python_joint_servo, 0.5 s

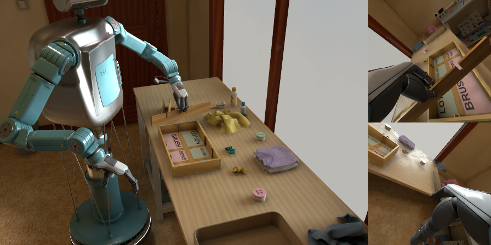R joints -27 37 29 118 47 -61 -4, 326 -454 154, 0 0 -100, 100 0 0, 96, tips 15 -12 123, 21 106 124, 4 106 125. L joints 34 50 -55 115 43 -52 14, 422 156 162, 3 -3 -100, -73 68 -4, 2, tips 15 -37 124, 24 -54 126, 6 -54 125. Torso joints 385. Base. Camera 757 -1301 915, -19 85 -48, 98 20 -3
right.servo_j([-0.479, 0.641, 0.505, 2.060, 0.824, -1.060, -0.070])
right.gripper.move(0.096)
right.move_thumb(0.015, -0.012, 0.123)
right.move_index(0.021, 0.106, 0.124)
right.move_middle(0.004, 0.106, 0.125)
left.servo_j([0.599, 0.870, -0.967, 2.014, 0.754, -0.900, 0.250])
left.gripper.move(0.002)
left.move_thumb(0.015, -0.037, 0.124)
left.move_index(0.024, -0.054, 0.126)
left.move_middle(0.006, -0.054, 0.125)
torso.move(0.385)
base.move(0.000, 0.000, 0.000)

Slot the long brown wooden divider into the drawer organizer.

left.servo_j([0.552, 0.607, -0.931, 2.026, 0.325, -1.248, 0.695])
left.gripper.move(0.000)
left.move_thumb(0.016, -0.048, 0.121)
left.move_index(0.023, -0.048, 0.123)
left.move_middle(0.006, -0.050, 0.123)
